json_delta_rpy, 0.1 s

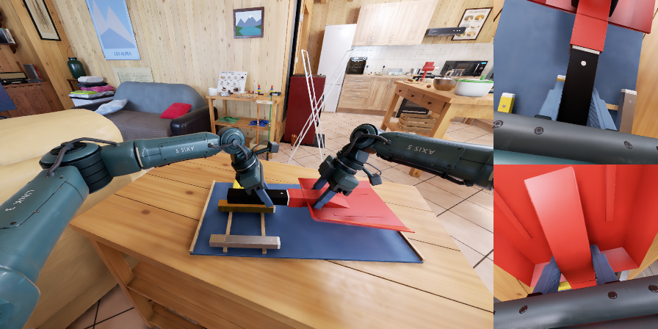R 566 -49 82, -9 41 -91, -97 -25 -2, 42. L 530 86 82, 13 -48 -87, -97 -25 0, 35. Base. Camera 116 26 435, 83 25 -50, 29 -96 0

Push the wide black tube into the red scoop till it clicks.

{"right": {"grip": 0.29}, "left": {"position": {"x": 2.1, "y": -6.8, "z": 0.0}, "grip": 0.00}}
